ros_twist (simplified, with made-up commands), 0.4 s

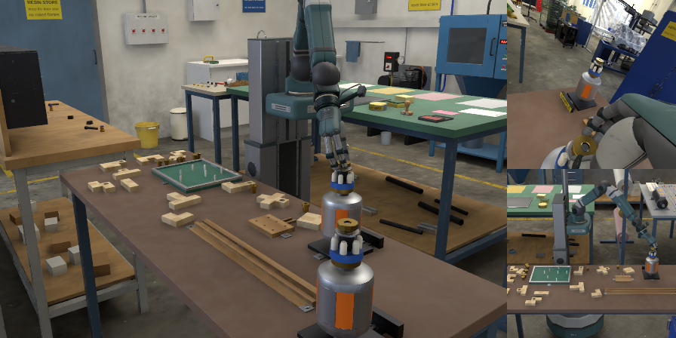R 630 -356 240, 26 16 -95, 55 -83 1, 30, tips 19 24 125, 23 68 126, 4 69 125. Base. Camera 1438 -1165 569, -79 54 -29, 56 83 -2

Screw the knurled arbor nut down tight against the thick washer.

twist: {linear: {x: 0.000, y: 0.001, z: 0.001}, angular: {x: 0.00, y: 0.00, z: 0.00}}
gripper: {position: 0.051}
thumb: {thumb_x: -0.008, thumb_y: -0.026, thumb_z: -0.002}
index: {index_x: -0.003, index_y: 0.031, index_z: -0.002}
middle: {middle_x: 0.000, middle_y: 0.020, middle_z: 0.000}
cmd_vel: {linear: {x: 0.000, y: 0.000}, angular: {z: -0.003}}
